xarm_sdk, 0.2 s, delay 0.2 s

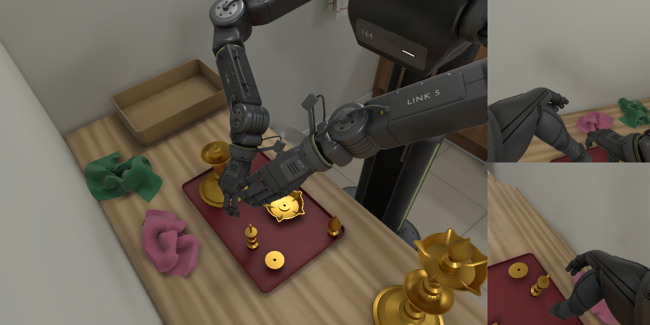R 567 -4 992, -3 13 -99, 95 32 1, 58, tips 13 4 105, 19 74 105, 5 75 105, -9 34 56, -18 33 50. L 572 80 1178, 6 -64 -77, -100 -9 0, 81, tips 13 10 103, 18 -89 104, 3 -89 105, -11 -90 102, -24 -88 86. Base. Camera 815 431 1696, -34 -57 -75, -80 59 -8
right.set_servo_cartesian([566.7, -3.6, 992.2, 179.3, -7.7, 109.0])
right.set_gripper_position(611)
right.move_thumb(12.7, 3.9, 104.6)
right.move_index(19.4, 74.0, 105.2)
right.move_middle(5.3, 74.8, 105.2)
right.move_ring(-8.5, 33.7, 55.7)
right.move_little(-17.8, 33.0, 49.6)
left.set_servo_cartesian([571.6, 80.4, 1178.5, -180.0, -39.8, -84.8])
left.set_gripper_position(850)
left.move_thumb(12.7, 10.3, 103.3)
left.move_index(17.7, -89.0, 104.3)
left.move_middle(3.3, -89.5, 105.3)
left.move_ring(-10.5, -90.1, 102.1)
left.move_little(-23.6, -87.9, 85.7)
base.move(0.0, 0.0, 0.0)

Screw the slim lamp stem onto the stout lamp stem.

right.set_servo_cartesian([577.1, 35.5, 965.9, 179.8, 0.1, 119.9])
right.set_gripper_position(615)
right.move_thumb(12.8, 3.9, 104.7)
right.move_index(19.4, 73.3, 105.2)
right.move_little(-18.2, 33.3, 49.4)
left.set_servo_cartesian([571.5, 81.1, 1178.4, -180.0, -39.8, -84.9])
left.move_thumb(12.6, 10.3, 103.3)
base.move(-0.1, 0.0, 0.0)
